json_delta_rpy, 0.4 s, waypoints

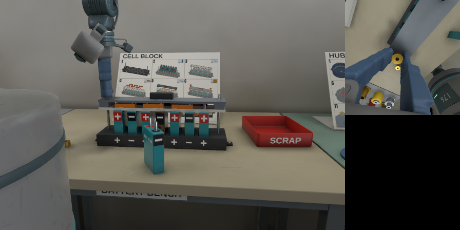R 472 -171 955, 0 0 -100, -100 -10 0, 24. Base. Camera -311 -275 1079, 96 -11 -25, -12 -99 -1

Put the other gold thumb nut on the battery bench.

{"arm": {"position": {"x": 1.5, "y": -6.3, "z": 1.6}, "rotation": {"roll": -0.2, "pitch": -0.1, "yaw": 29.2}, "grip": 0.00}, "base": {"forward": 0.0, "left": -0.1, "turn_left": 0.0}}
